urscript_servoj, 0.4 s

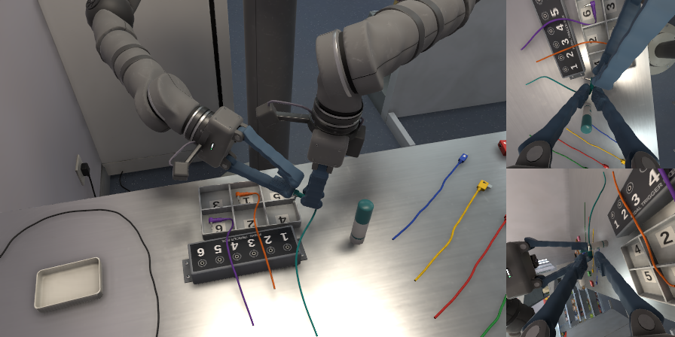R joints 62 9 -67 62 -81 42 -162, 665 187 104, 20 92 -35, -2 -35 -94, 15. L joints 83 29 -79 61 -130 109 -95, 680 227 99, 2 -10 -100, -100 1 -2, 5. Camera 1134 256 632, -67 -19 -72, -25 97 -2
servoj([1.0742, 0.1496, -1.1756, 1.0764, -1.4190, 0.7406, -2.8347]) # right
rq_move(224) # right
servoj([1.4470, 0.5105, -1.3738, 1.0585, -2.2728, 1.9076, -1.6566]) # left
rq_move(245) # left

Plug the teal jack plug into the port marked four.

servoj([1.0664, 0.1152, -1.1608, 1.0279, -1.4016, 0.7484, -2.8957]) # right
rq_move(255) # left
